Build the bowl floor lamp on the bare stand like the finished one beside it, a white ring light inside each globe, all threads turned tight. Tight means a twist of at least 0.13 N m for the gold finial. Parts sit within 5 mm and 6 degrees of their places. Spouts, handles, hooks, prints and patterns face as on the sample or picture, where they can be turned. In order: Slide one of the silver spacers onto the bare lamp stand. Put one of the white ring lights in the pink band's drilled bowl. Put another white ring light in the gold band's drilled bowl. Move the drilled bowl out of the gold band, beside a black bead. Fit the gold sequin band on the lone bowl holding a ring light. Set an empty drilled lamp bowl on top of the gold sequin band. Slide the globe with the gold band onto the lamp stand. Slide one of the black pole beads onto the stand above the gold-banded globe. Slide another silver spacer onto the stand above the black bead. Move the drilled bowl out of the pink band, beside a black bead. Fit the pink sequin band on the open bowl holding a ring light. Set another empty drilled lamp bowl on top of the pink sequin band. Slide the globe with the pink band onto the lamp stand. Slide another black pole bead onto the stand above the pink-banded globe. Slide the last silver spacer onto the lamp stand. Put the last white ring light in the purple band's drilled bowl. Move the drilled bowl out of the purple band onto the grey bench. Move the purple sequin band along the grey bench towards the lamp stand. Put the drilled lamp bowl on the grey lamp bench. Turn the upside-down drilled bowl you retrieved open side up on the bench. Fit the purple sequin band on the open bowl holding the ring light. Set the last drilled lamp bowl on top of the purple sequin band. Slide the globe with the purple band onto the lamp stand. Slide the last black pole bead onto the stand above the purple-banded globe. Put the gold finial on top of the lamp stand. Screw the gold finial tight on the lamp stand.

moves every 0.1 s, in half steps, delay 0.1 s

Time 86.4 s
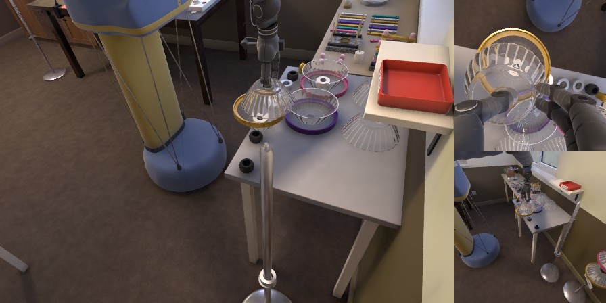C546 R520644476504599513527486595032t500465676i515519678m485520678e432518410

R475508535481500506500e549482529
R477508531481500506500
R484512522486500505500
R489518515
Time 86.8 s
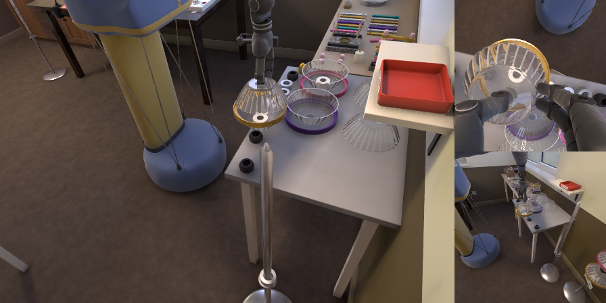C546 R515646481500600500527500596032t500465676i515519678m485520678e441514416

R495522507497500503500
R498522504499500501500
R501512507
R501504510
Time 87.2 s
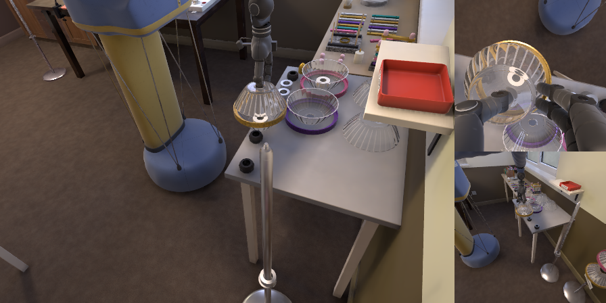C546 R515651482499600498527502596032t500465676i515519678m485520678e446517418

R502498511
R501498510501500499500
R501496507
R500498506501500499500
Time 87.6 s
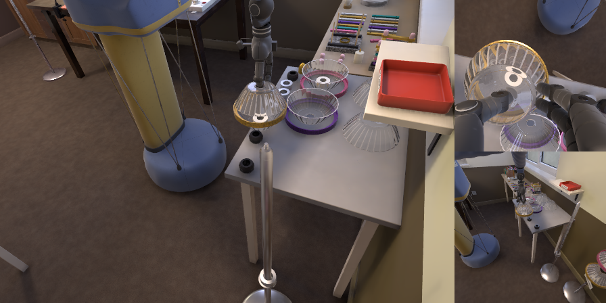C546 R515652484499600499527501596032t500465676i515519678m485520678e447517418

R500498503504500499500
R499498501504500499500
R499500499506500498500
R497502497509500498500
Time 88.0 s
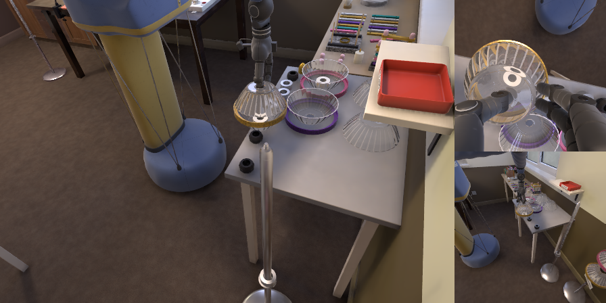C546 R515652484500600502527498596032t500465676i515519678m485519678e445518417

R498502494510500496500
R496500496510500496500
R497502497509500498500
R497502497506500498500
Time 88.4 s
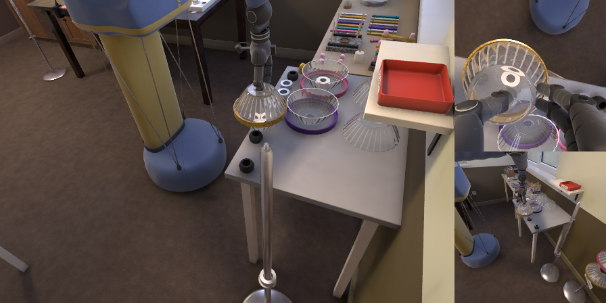C546 R515653483502600508527492596032t500465676i515519678m485519678e439521413

R499502499506500498500
R499500499504500499500e485504492
R499500499503500500500
R499500501t500505499i500495498m500496499
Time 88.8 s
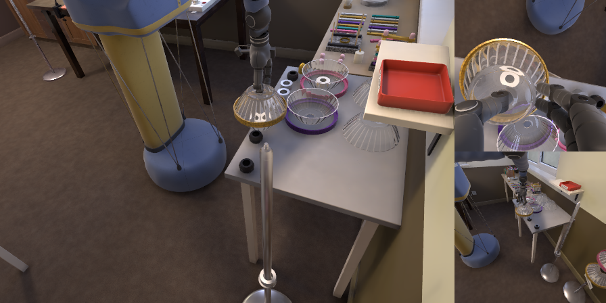C546 R515654482503599512527487595032t500465676i515519678m485519678e435523411

R498500504t500502500i500498500m500499500
R500498506t500499500i500501500m500501500
R501496507500500500500t500498500i500502500m500502500
R501494507t500497500i500504500m500504500
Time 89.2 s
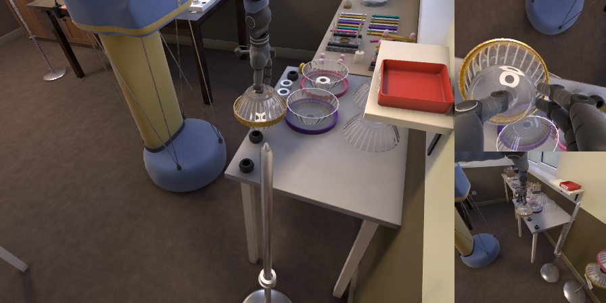C546 R515654482503599513527487595034t500464677i515520678m485520678e435523411

R501492507t500496500i500505500m500505500
R501488507t500487500i500519500m500519500
R500486506t500486500
R500482506t500490500
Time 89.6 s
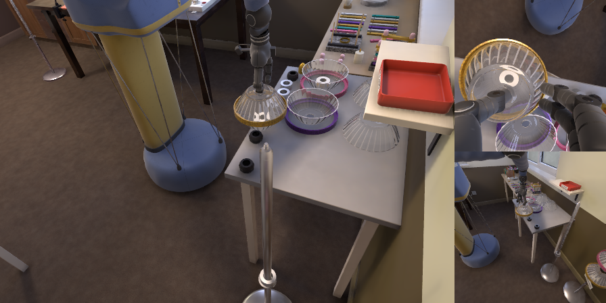C546 R515653483503599513527486595053t500455677i515531678m485531678e435522411

R498480504t500498500
R500478503t500503500
R500478503t500506500m500501500
R500476503t500507500
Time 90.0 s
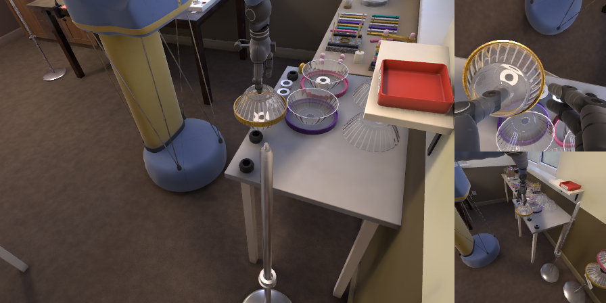C546 R515649483503599513527486595067t500451677i515540678m485540678e434520411

R500478503t500506500
R500484503t500504500
R500490503
hold
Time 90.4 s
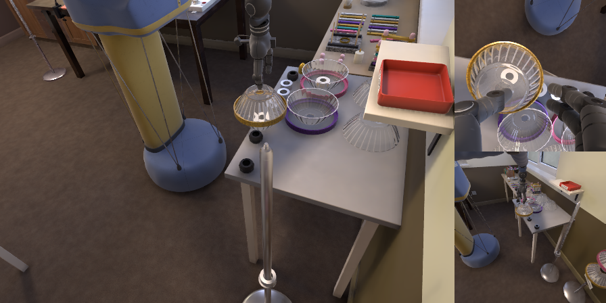C546 R515645483503599513527486595061t500457677i515540678m485540678e433519411

hold
hold
R500488503t500492500i500509500m500509500
R498480504501502499500t500484500i500517500m500517500e489490496
R494474502506504498500t500476500i500524500m500524500
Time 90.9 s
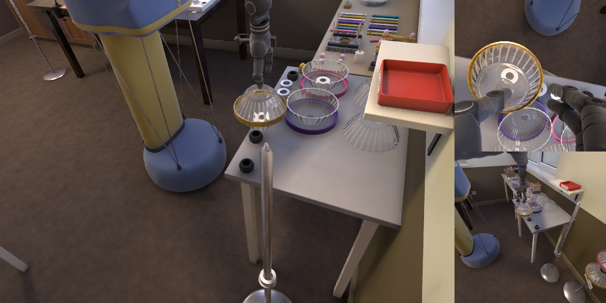C546 R515644483503599513527486595067t500454677i515544678m485544678e433518411

R484472500509508498500t500473500i500527500m500527500
R472470498514516495500t500476500i500525500m500528500
R463472498520522493500t500473500i500525500m500527500
R454480496523524490500t500482500i500515500
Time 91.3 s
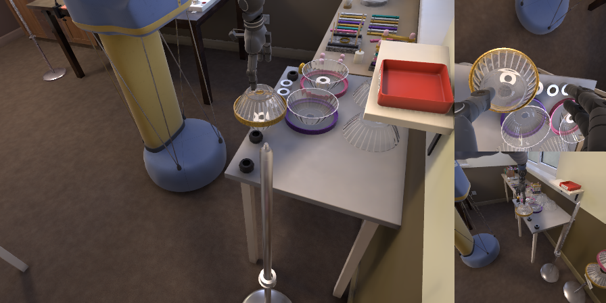C546 R511638483508598521535478591130t500423677i515575679m485577679e424517407

R449490494526526487500i500511499m500509499
R449500497525528486500t500497499
R452506497525528486500e357554471
R455510497525526483500e355554481
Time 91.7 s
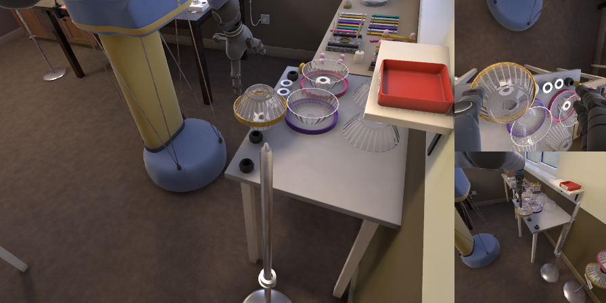C546 R501637482522591535549459577152t500409677i515590678m485590678e398526399

R459512496524526482500e358558490
R459516496522528480500e361556500
R459518496521528479500
R462522496521528479500
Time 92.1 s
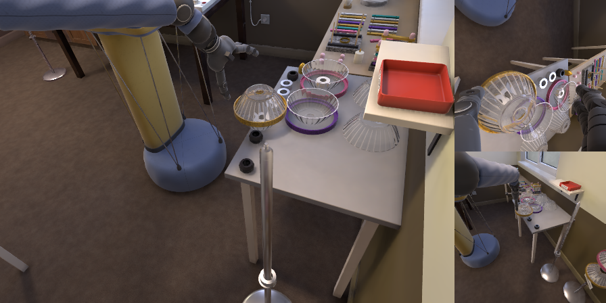C546 R493640481541581543556441558152t500408677i515590678m485590678e370537396

R465524496520528477500
R466526498519526476500
R466528498516526475500
R468530497514528474500
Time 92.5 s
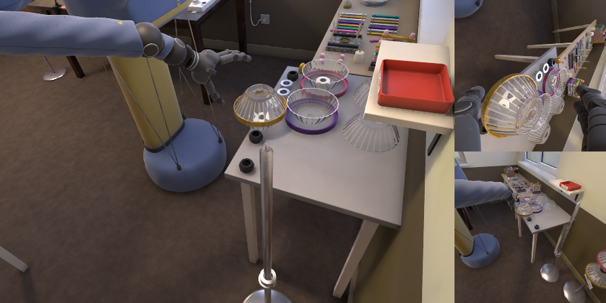C546 R486645480561566543555425538152t500408677i515590678m485590678e345546400

R470530497514528474500
R473534497513528472500
R476536497512528471500
R477540499509528471500
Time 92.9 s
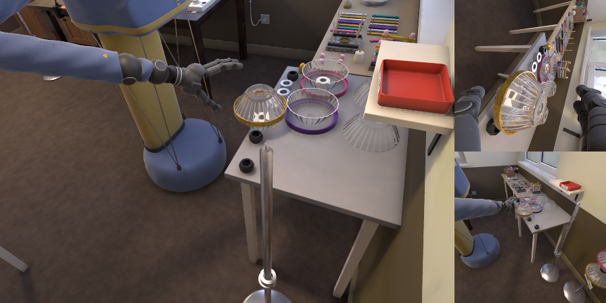C546 R481651479580549534545413519152t500408677i515590678m485591678e330553404

R480544499507528472500
R485544498507528472500
R490546498506528471500e561582494
R499550499503528470500
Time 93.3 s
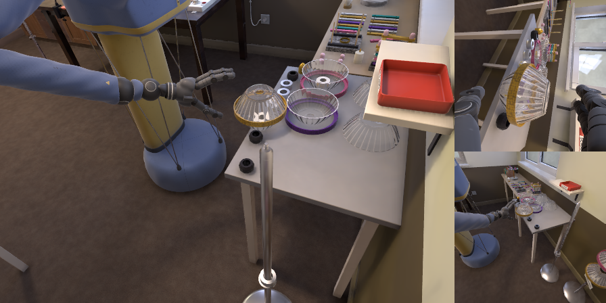C546 R478659477593531520530405505152t500408677i515590678m485591678e332563405

R510550499502528472500
R520542501500526473500
R530532503499522477500e554616527
R528522505498518483500
